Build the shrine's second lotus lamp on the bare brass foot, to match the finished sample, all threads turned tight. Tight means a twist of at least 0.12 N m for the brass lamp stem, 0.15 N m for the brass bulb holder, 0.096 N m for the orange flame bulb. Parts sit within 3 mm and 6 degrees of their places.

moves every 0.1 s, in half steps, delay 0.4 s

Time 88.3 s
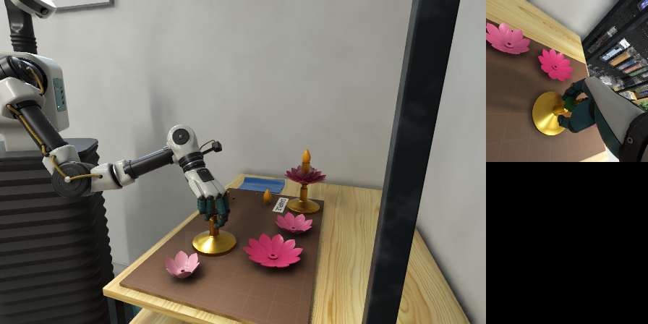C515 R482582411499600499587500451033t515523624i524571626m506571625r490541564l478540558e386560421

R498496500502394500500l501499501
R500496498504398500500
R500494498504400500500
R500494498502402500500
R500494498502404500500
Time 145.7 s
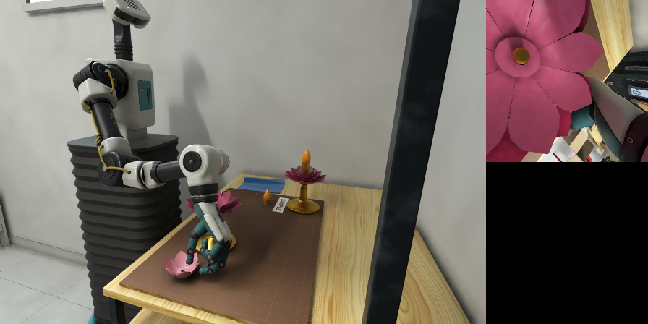C515 R479587377451584476587545481020t515529624i524564625m506564625r490540566l478539560e417554434

R498494502
hold
hold
R494512504
R488530506500498500500
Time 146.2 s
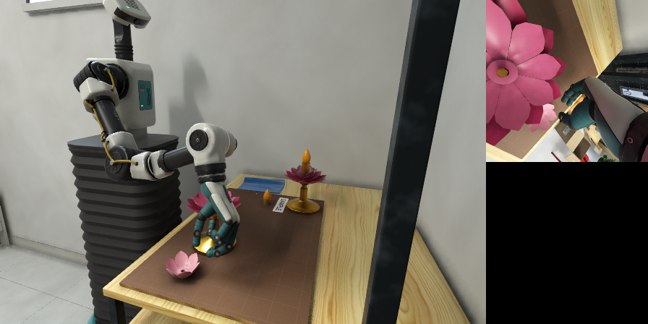C515 R481580377451584476587545481020t515529624i524564625m506564625r490540566l478539560e421551433

R480548506
R478554506
R480544504
R486528506
R494510504
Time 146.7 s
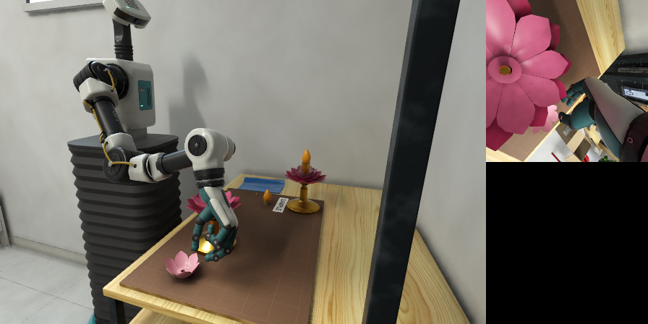C515 R480585377451584475587546482020t515529624i524564625m506564625r490540566l478539560e418553433

hold
hold
hold
Rt500504500i500496500m500496500
hold
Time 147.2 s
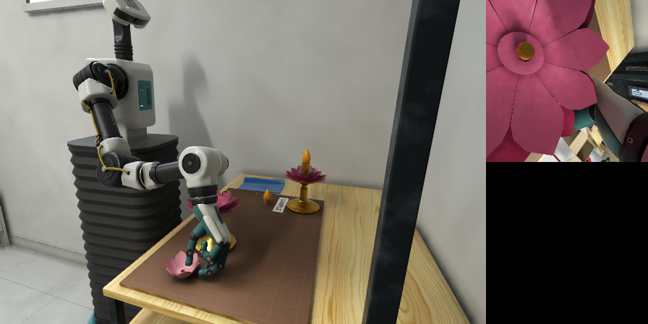C515 R477592378451584475587545482020t515529624i524564625m506564625r490540566l478539560e415556434

Ri500496500m500496500
Rt500503500i500495500m500495500
Rt500503500
Ri500495500m500495500
Rt500503500i500495500m500495500
Rt499503500i500495500m500495500
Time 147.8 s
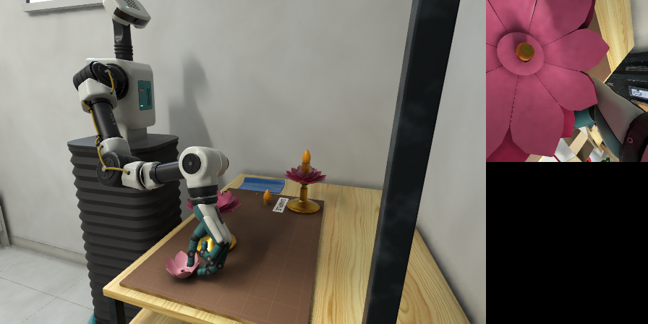C515 R477592378451584475587545482010t515534624i524559625m506558625r490540566l478539560e415556434

Rt499503500i500495500m500496500
Rt500503500
R498492502t500501500i500499500m500499500
R498488502t501505499i499498499m500498499r500500499l500500499
R498478502t501509497i499496498m499496498r500500497l501500497
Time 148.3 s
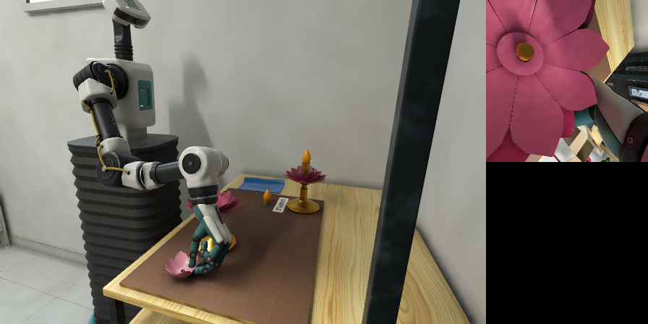C515 R477592378451584475587545482000t515537624i524553626m506552625r490540566l478539560e415556434

R500470502t501511496i498495498m499495497
R500454502r500500497
R498440502t501510497i498494498m500494497r500500497l501500497
R498426502r500500497
R498418502r500500497
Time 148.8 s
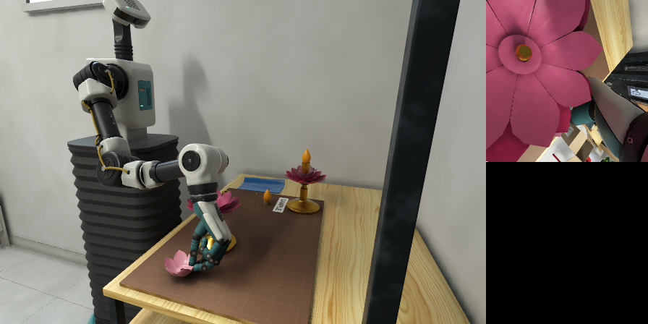C515 R477589378451584475587545482000t515539624i524551625m506551625r490540564l479539558e415555433

R498432504m499495498r500500497l500500498
R498460504
Rr500501497l500500498
hold
hold
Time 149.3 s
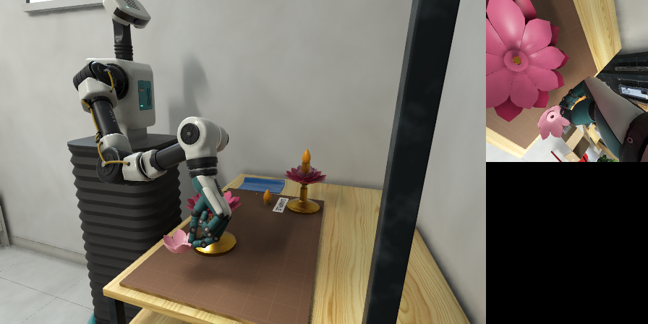C515 R477573378452584475587545482000t515539624i523551626m507550625r491540560l479539555e417551430

R502468502500494500500t501511496r499501499l500501499
R508440506500488500500
R524414509500480500500
R538412513500474500500r500501499l500501499
R558414517500470500500
R570424520500470500500
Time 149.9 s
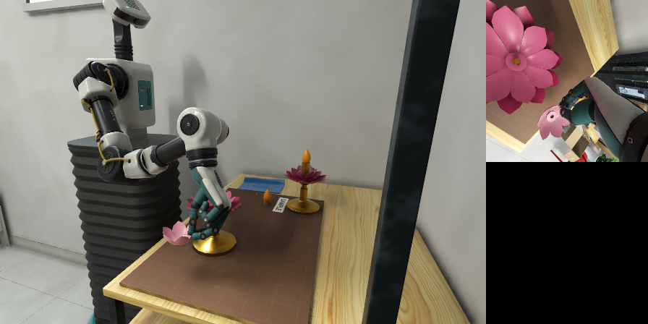C515 R477569378452584474588545484000t515539624i523551626m506550625r490541557l479540552e419549429

R572446520500474500500
R562468517498480500500
R538486511
hold
hold
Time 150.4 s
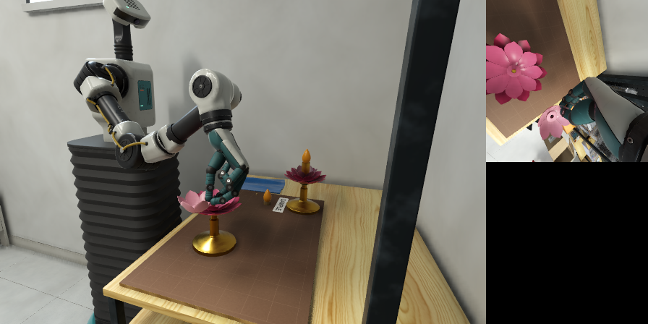C515 R492550381459584464589545505000t515539624i523551626m506550625r490542556l478541551e436537433

hold
hold
hold
hold
R498498504
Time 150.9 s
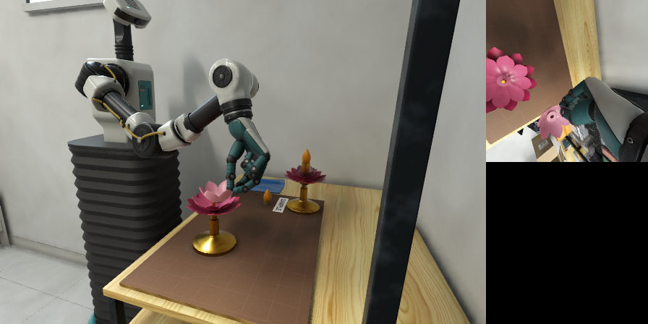C515 R497548382461584461589546509000t515539624i523551626m506550625r490542556l478541551e440534435

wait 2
R498496502t500510497r500501499l500501500
hold
B496501503
B484503513
B468506525
B455508536
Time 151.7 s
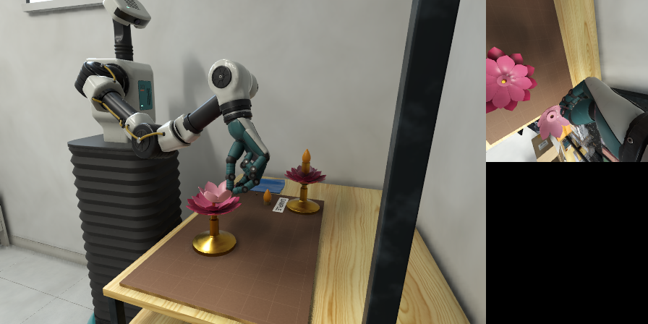C515 R497549382461584461589546509000t515539624i523551626m506550625r490542556l478542551e440534436

B449509541
B450509540
B457508534
B473505522
hold
